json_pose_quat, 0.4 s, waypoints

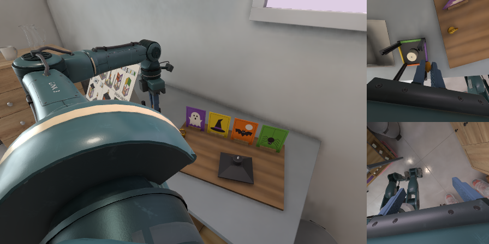R 270 -353 1143, 0 0 -100, 0 -100 0, 110. L 233 664 959, -1 0 -100, 11 -99 0, 14. Base. Head 64 37. Camera 68 78 1330, 35 72 -60, 90 -44 0
{"right": {"position": [0.270, -0.353, 1.143], "rotation": [0.002, -1.000, 0.000, 0.001], "gripper": 0.110}, "left": {"position": [0.233, 0.664, 0.959], "rotation": [0.000, 0.998, 0.057, -0.004], "gripper": 0.014}, "base": [0.000, 0.000, 0.000], "head": [1.111, 0.644]}

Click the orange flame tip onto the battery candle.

{"left": {"position": [0.194, 0.713, 0.956], "rotation": [-0.003, 1.000, -0.029, -0.005], "gripper": 0.000}, "head": [1.110, 0.644]}
